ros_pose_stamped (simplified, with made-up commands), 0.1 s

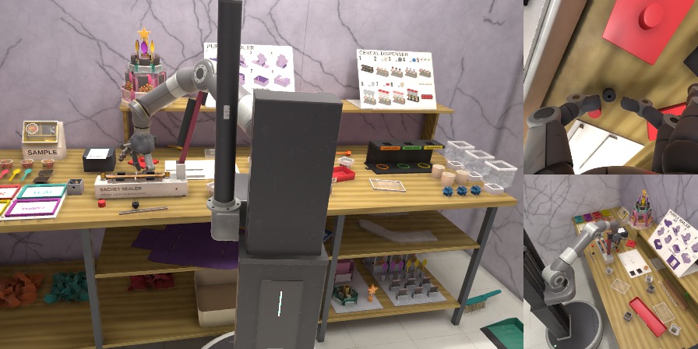R 592 507 33, 7 7 -100, 77 63 10, 30, tips 0 -28 158, 30 124 157, 0 26 161, -30 124 157. Base. Camera -1008 149 739, 91 -8 -40, -6 -100 7
pose: {position: {x: 0.5924, y: 0.5068, z: 0.0327}, orientation: {x: 0.425, y: 0.904, z: 0.045, w: 0.018}}
gripper: {position: 0.0304}
thumb: {thumb_x: 0.0000, thumb_y: -0.0279, thumb_z: 0.1583}
index: {index_x: 0.0303, index_y: 0.1242, index_z: 0.1570}
middle: {middle_x: 0.0000, middle_y: 0.0259, middle_z: 0.1606}
ring: {ring_x: -0.0303, ring_y: 0.1245, ring_z: 0.1570}
base: {forward: 0.0000, left: 0.0000, turn_left: 0.000}

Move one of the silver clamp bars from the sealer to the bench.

pose: {position: {x: 0.5923, y: 0.5069, z: 0.0364}, orientation: {x: 0.425, y: 0.904, z: 0.045, w: 0.018}}
gripper: {position: 0.0275}
thumb: {thumb_x: 0.0000, thumb_y: -0.0253, thumb_z: 0.1583}
index: {index_x: 0.0303, index_y: 0.1245, index_z: 0.1567}
middle: {middle_x: 0.0000, middle_y: 0.0229, middle_z: 0.1605}
ring: {ring_x: -0.0303, ring_y: 0.1248, ring_z: 0.1576}
